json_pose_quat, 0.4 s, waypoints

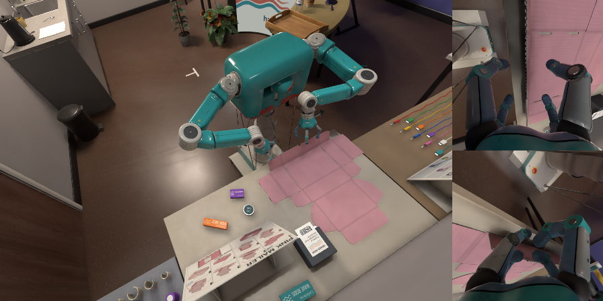R 303 -215 61, 2 35 -94, 6 94 35, 6, tips 0 0 123, 19 0 91, 0 19 91, -19 0 91. L 362 6 98, 30 -2 -96, 71 67 21, 79, tips 0 46 123, 47 0 123, 0 -46 123, -47 0 123. Base. Camera 799 -632 1035, -53 21 -82, 51 85 -11
{"right": {"position": [0.303, -0.215, 0.061], "rotation": [0.005, 0.031, 0.984, 0.177], "gripper": 0.006, "thumb": [0.000, 0.000, 0.123], "index": [0.019, 0.000, 0.091], "middle": [0.000, 0.019, 0.091], "ring": [-0.019, 0.000, 0.091]}, "left": {"position": [0.362, 0.006, 0.098], "rotation": [0.141, 0.400, 0.904, 0.052], "gripper": 0.079, "thumb": [0.000, 0.046, 0.123], "index": [0.047, 0.000, 0.123], "middle": [0.000, -0.046, 0.123], "ring": [-0.047, 0.000, 0.123]}, "base": [0.000, 0.000, 0.000]}

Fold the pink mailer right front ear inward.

{"right": {"rotation": [0.006, 0.031, 0.984, 0.176], "gripper": 0.005, "index": [0.020, 0.000, 0.091], "middle": [0.000, 0.020, 0.091], "ring": [-0.020, 0.000, 0.091]}, "left": {"position": [0.362, 0.005, 0.076], "rotation": [0.149, 0.400, 0.903, 0.056], "gripper": 0.066, "thumb": [0.000, 0.039, 0.123], "index": [0.039, 0.000, 0.123], "middle": [0.000, -0.039, 0.123], "ring": [-0.039, 0.000, 0.123]}}
